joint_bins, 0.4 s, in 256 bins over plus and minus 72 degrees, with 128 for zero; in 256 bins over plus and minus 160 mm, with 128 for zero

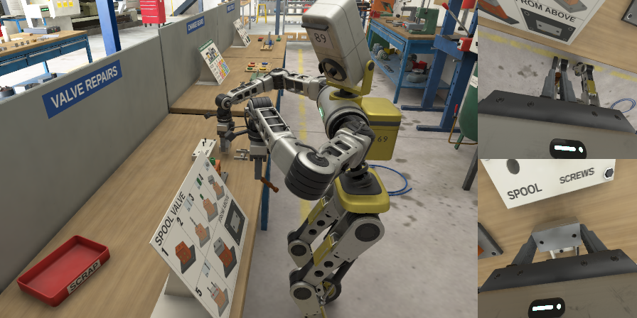R joints 88 52 -101 89 -91 78 -139, 485 -292 56, 0 0 -100, -7 -100 0, 80. L joints 104 63 -85 132 106 -98 70, 313 217 216, 0 0 -100, 0 -100 0, 11. Torso joints 405. Base. Camera 287 1079 742, 9 -87 -48, -100 -9 -1

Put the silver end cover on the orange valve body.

146 120 133 131 140 146 138 144 128 128 128 128 128 128 128 0 127 128 128 128
